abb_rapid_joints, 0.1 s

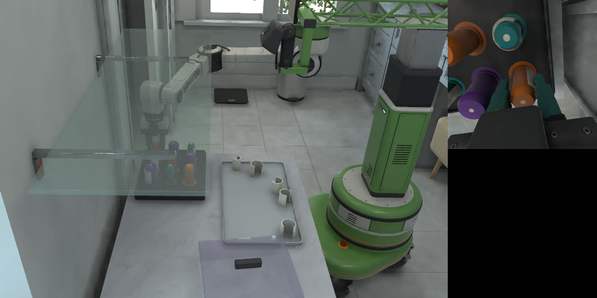R joints 13 87 -93 87 87 -87 -16, 889 239 84, 0 0 -100, 100 -1 0, 37. Torso joints 290. Base. Camera 678 1599 929, -2 -85 -53, -100 1 3
MoveAbsJ [13.3,86.9,-93.0,86.7,87.3,-86.6,-15.9], vmax, fine, tool0;
g_MoveTo 36.8;
Set_torso [289.8];
Set_base [0.0,0.0,0.0];

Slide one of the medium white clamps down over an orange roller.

MoveAbsJ [13.3,86.8,-93.1,86.8,87.3,-86.5,-15.9], vmax, fine, tool0;
g_MoveTo 51.8;
Set_base [0.0,-0.1,0.0];
